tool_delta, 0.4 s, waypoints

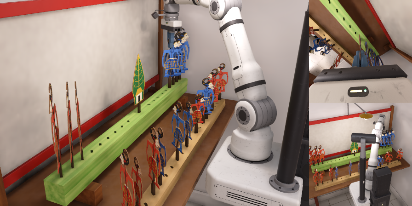R 80 320 1530, 0 100 -1, -51 1 86, 2. Base. Camera 1468, 0 38 93, 100 0 0

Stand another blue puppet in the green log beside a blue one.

R500500511500500500499
